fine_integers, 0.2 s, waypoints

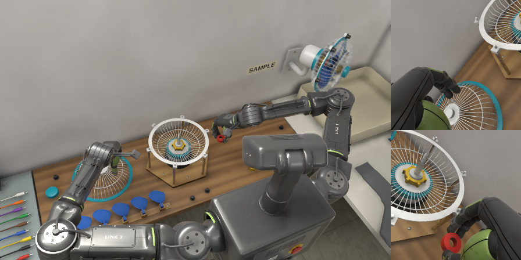R 461 -106 161, 0 0 -100, 94 34 0, 24, tips 15 26 124, 24 65 126, 6 65 125, -10 41 58, -21 41 53. L 480 309 173, 0 0 -100, -93 36 0, 63, tips 15 -8 124, 24 -86 125, 6 -86 125, -10 -40 66, -21 -39 60. Base. Camera -281 403 1222, 58 -31 -76, -41 -91 6
46081,-10619,16096,-18077,-25655,56,2379,1543,2630,12410,2400,6490,12553,638,6529,12499,-963,4068,5823,-2137,4066,5311,47990,30929,17325,-17801,25865,-51,6305,1530,-778,12429,2372,-8588,12501,636,-8579,12496,-1000,-4003,6587,-2110,-3895,5980,0,0,0

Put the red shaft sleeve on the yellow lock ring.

48494,-5217,18962,-18082,-25675,-52,953,1623,4230,11964,2275,5739,12358,609,5694,12201,-963,4158,5644,-2117,4113,5215,48033,30870,17325,-17688,25984,-40,6318,1498,-709,12433,2375,-8570,12501,613,-8595,12511,-1007,-4000,6563,-2158,-3913,5872,19,-22,2
